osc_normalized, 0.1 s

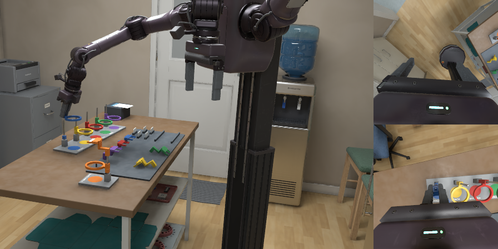R 516 -572 166, 22 -26 -94, -78 -62 -1, 13. L 424 374 459, 0 0 -100, 0 -100 0, 110. Base. Camera 1001 1205 661, -52 -81 -28, -85 53 5

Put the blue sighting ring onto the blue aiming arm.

[-0.001, 0.002, -0.032, 0.000, 0.000, 0.000, 1.00, 0.000, 0.000, 0.000, 0.000, 0.000, 0.000, -1.00, 0.000, 0.000, 0.000]
